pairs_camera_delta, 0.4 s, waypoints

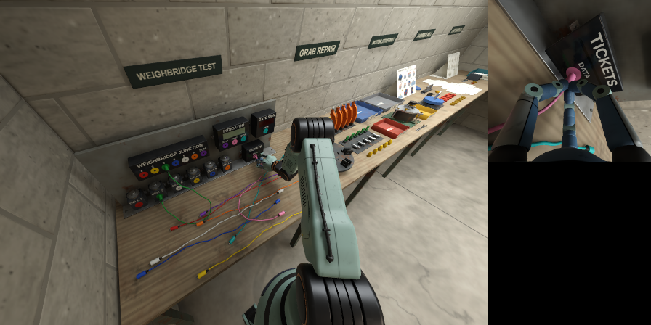R 93 -21 997, -49 -26 83, 63 -76 14, 2, tips 0 -10 146, 4 3 144, -11 5 146. Base. Camera 1567, 0 -72 -69

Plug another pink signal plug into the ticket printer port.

position x=-5 y=-6 z=+6 rotation rx=+11.9 ry=-4.3 rz=+5.9 grip=-2 thumb thumb_x=+0 thumb_y=+3 thumb_z=-1 index index_x=-1 index_y=-2 index_z=-1 middle middle_x=+8 middle_y=-3 middle_z=-4 | base forward=+0 left=+0 turn_left=+0.0
